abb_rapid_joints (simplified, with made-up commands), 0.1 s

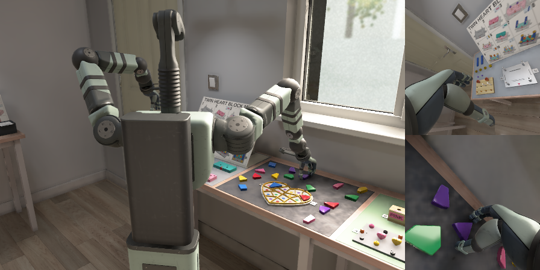R joints 122 34 -11 92 12 13 5, 504 -509 16, 0 -1 -100, 72 -69 0, 55, tips 13 5 105, 20 73 106, 5 72 105, -8 33 55. L joints 155 31 39 108 50 -13 -19, 524 202 307, 0 0 -100, -100 0 0, 81, tips 13 10 103, 18 -89 104, 3 -89 105, -11 -90 102. Torso joints 691. Base. Camera -914 -262 661, 94 16 -31, 16 -99 -2
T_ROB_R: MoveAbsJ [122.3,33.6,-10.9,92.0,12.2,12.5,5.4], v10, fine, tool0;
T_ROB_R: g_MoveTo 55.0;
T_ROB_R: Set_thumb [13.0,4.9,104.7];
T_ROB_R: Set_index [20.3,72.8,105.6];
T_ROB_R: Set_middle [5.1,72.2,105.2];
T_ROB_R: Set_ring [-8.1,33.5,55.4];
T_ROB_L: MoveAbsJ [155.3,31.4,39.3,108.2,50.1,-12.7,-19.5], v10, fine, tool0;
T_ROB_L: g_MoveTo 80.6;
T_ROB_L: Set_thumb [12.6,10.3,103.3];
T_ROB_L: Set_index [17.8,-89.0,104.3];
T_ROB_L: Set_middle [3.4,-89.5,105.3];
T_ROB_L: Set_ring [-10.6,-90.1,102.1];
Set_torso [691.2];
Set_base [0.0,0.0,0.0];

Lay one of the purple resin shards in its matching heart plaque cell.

T_ROB_R: MoveAbsJ [121.7,33.6,-10.6,91.9,12.1,12.9,5.5], v50, fine, tool0;
T_ROB_R: g_MoveTo 36.0;
T_ROB_R: Set_thumb [13.0,15.4,104.7];
T_ROB_R: Set_index [20.3,61.8,105.7];
T_ROB_R: Set_middle [5.0,60.7,105.2];
T_ROB_R: Set_ring [-8.1,33.4,54.9];
T_ROB_L: MoveAbsJ [155.4,31.4,39.3,108.3,50.1,-12.7,-19.5], v10, fine, tool0;
Set_base [-0.1,-0.1,0.0];
